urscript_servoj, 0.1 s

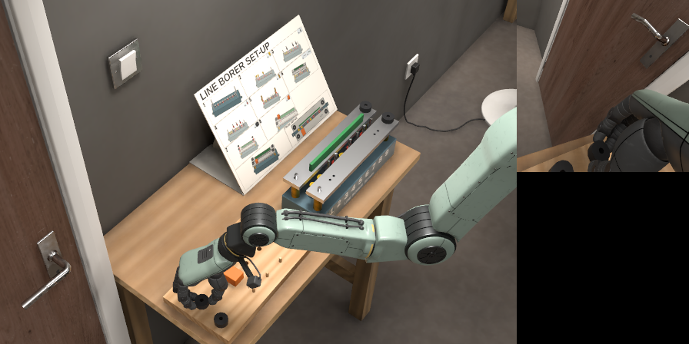R joints -30 17 86 1 -66 -1, 609 327 71, 0 0 -100, 86 51 0, 22, tips 20 36 148, 31 78 150, 8 76 150, -13 49 71. Torso joints 721. Base. Camera 71 1035 1426, 33 -59 -73, -87 -49 0
servoj([-0.5196, 0.3050, 1.4962, 0.0099, -1.1539, -0.0154])
rq_move(206)
set_thumb([0.020, 0.036, 0.148])
set_index([0.031, 0.078, 0.150])
set_middle([0.008, 0.076, 0.150])
set_ring([-0.013, 0.049, 0.071])
set_torso([0.721])
set_base([0.000, 0.000, 0.0000])

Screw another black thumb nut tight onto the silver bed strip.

servoj([-0.5052, 0.3121, 1.6200, 0.0190, -1.2876, -0.0283])
rq_move(238)
set_thumb([0.020, 0.050, 0.144])
set_index([0.030, 0.070, 0.148])
set_middle([0.008, 0.069, 0.147])
set_ring([-0.013, 0.050, 0.068])
set_base([0.000, 0.000, -0.0002])
